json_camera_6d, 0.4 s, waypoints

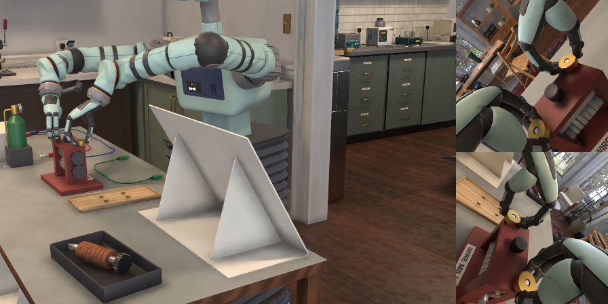R -492 -48 1633, 0 97 26, 14 26 -96, 20, tips 10 23 104, 18 56 105, 3 55 105. L -404 -32 1573, 1 97 24, 88 -12 46, 19, tips 13 -23 104, 19 -56 105, 3 -55 105. Base. Camera 496, 0 -97 -25
{"right": {"position": [-0.492, -0.048, 1.633], "rotation": [0.990, -0.036, 0.134, 0.138, 0.258, -0.956], "gripper": 0.020, "thumb": [0.010, 0.023, 0.104], "index": [0.018, 0.056, 0.105], "middle": [0.003, 0.055, 0.105]}, "left": {"position": [-0.404, -0.032, 1.573], "rotation": [-0.478, -0.204, 0.854, 0.878, -0.122, 0.463], "gripper": 0.019, "thumb": [0.013, -0.023, 0.104], "index": [0.019, -0.056, 0.105], "middle": [0.003, -0.055, 0.105]}, "base": [0.000, 0.000, 0.000]}

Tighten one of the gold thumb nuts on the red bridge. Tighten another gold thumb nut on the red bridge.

{"right": {"position": [-0.491, -0.048, 1.633], "rotation": [0.999, -0.018, 0.048, 0.051, 0.249, -0.967], "gripper": 0.006, "thumb": [0.016, 0.033, 0.102], "index": [0.017, 0.052, 0.104], "middle": [0.004, 0.053, 0.104]}, "left": {"position": [-0.405, -0.033, 1.572], "rotation": [-0.408, -0.224, 0.885, 0.913, -0.101, 0.396], "gripper": 0.005, "thumb": [0.014, -0.038, 0.100], "index": [0.017, -0.047, 0.102], "middle": [0.003, -0.051, 0.104]}, "base": [0.000, 0.000, 0.000]}
